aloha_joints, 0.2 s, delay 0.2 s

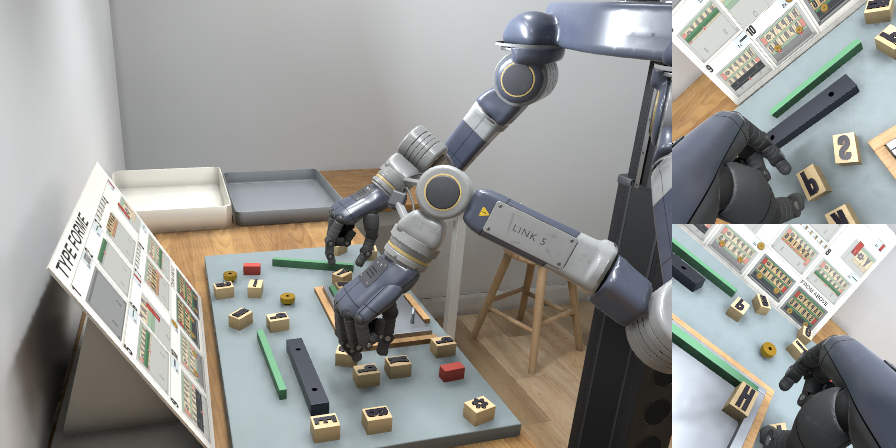R joints 48 37 -88 116 5 -81 48, 470 -95 84, 15 1 -99, 99 7 15, 23, tips 15 20 124, 16 74 125, 6 43 73, -10 40 65, -22 39 57. L joints 47 50 -72 98 33 -86 36, 520 191 79, -14 0 -99, -99 0 14, 10, tips 15 -29 125, 15 -64 125, 7 -44 74, -10 -40 66, -21 -39 59. Torso joints 586. Base. Camera 756 858 518, -25 -90 -35, -97 26 3
[0.816, 0.876, -1.252, 1.714, 0.574, -1.494, 0.623, 0.11, 0.015, -0.029, 0.125, 0.015, -0.064, 0.125, 0.007, -0.044, 0.074, -0.010, -0.040, 0.066, -0.021, -0.039, 0.059, 0.837, 0.646, -1.533, 2.025, 0.088, -1.421, 0.842, 0.24, 0.015, 0.020, 0.124, 0.016, 0.074, 0.125, 0.006, 0.043, 0.073, -0.010, 0.040, 0.065, -0.022, 0.039, 0.057, 0.586, 0.000, 0.000, 0.000]

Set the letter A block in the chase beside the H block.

[0.815, 0.876, -1.251, 1.713, 0.575, -1.494, 0.623, 0.10, 0.015, -0.029, 0.124, 0.015, -0.064, 0.125, 0.007, -0.044, 0.075, -0.010, -0.040, 0.066, -0.021, -0.039, 0.060, 1.247, 0.866, -1.522, 2.003, 0.765, -1.272, 0.257, 0.24, 0.015, 0.020, 0.124, 0.016, 0.073, 0.125, 0.006, 0.043, 0.074, -0.010, 0.040, 0.065, -0.021, 0.039, 0.060, 0.586, 0.000, 0.000, 0.000]
